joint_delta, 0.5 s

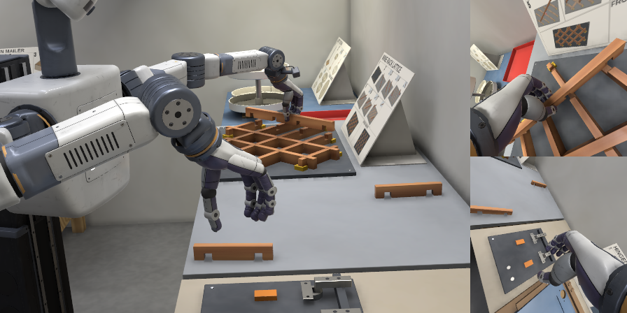R joints 100 70 -81 108 -71 70 164, 501 -261 224, 0 0 -100, 57 82 0, 50, tips 15 14 125, 21 79 126, 4 79 125, -12 80 122, -27 82 109. L joints 121 90 -125 35 87 -58 4, 300 905 81, -14 -7 -99, -52 -84 13, 10, tips 17 -35 125, 22 -61 124, 4 -59 122, -13 -68 122, -28 -71 110. Torso joints 651. Base. Camera 806 -1104 598, -32 90 -30, 95 31 -6

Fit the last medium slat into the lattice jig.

R500500500500500500499501t500500500i500500500m500500500r500501500l500500500 L487497493488536511468490t502477492i499511496m501510496r500500500l500500500 B500500500
